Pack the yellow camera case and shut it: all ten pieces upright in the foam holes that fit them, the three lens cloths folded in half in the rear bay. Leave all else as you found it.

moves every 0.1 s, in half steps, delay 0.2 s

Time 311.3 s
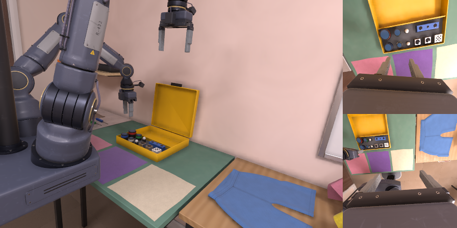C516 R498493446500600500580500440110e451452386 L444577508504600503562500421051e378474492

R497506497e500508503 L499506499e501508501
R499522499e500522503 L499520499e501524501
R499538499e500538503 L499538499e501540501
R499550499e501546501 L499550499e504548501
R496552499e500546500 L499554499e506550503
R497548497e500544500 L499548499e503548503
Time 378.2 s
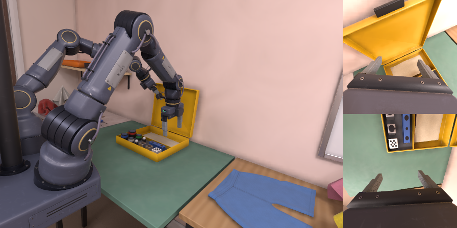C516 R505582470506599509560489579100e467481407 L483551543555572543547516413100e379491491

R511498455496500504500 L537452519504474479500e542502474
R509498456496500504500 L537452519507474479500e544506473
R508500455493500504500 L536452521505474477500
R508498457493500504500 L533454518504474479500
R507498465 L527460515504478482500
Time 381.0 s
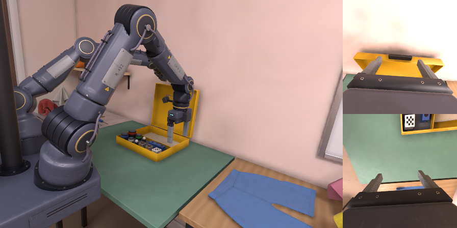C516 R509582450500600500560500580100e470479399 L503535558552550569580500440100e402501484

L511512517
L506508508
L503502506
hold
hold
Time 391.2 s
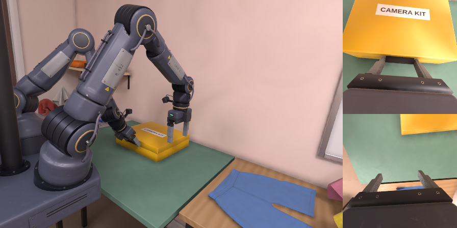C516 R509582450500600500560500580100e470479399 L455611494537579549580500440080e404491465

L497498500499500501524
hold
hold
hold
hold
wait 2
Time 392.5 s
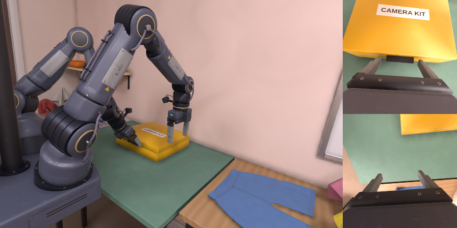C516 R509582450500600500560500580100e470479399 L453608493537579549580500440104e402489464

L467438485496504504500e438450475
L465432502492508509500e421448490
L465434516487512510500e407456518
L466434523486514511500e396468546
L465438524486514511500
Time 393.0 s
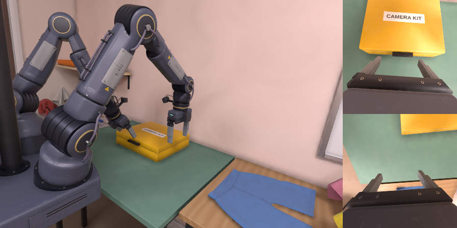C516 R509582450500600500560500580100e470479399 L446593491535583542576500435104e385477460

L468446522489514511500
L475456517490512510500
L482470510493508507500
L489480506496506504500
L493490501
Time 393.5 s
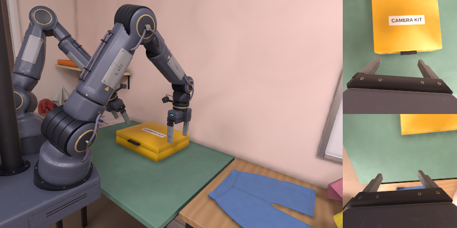C516 R509582450500600500560500580100e470479399 L439580496532590530569500428104e363474470

hold
L499498499499500501500
hold
hold
hold
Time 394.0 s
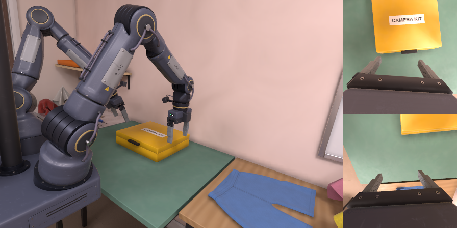C516 R509582450500600500560500580100e470479399 L439579496531591528568500427104e362474471

hold
hold
L500500500
hold
hold
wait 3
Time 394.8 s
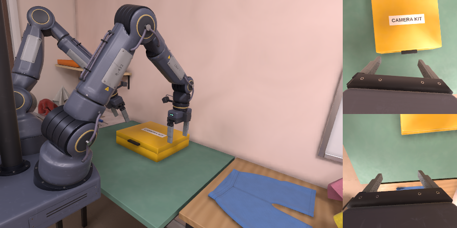C516 R509582450500600500560500580100e470479399 L439579496531591528568500427104e362474471

hold
hold
hold
hold
hold
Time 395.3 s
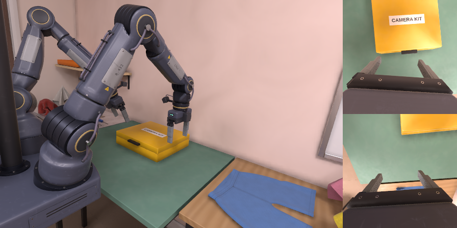C516 R509582450500600500560500580100e470479399 L439579496531591528568500427104e362474471

done
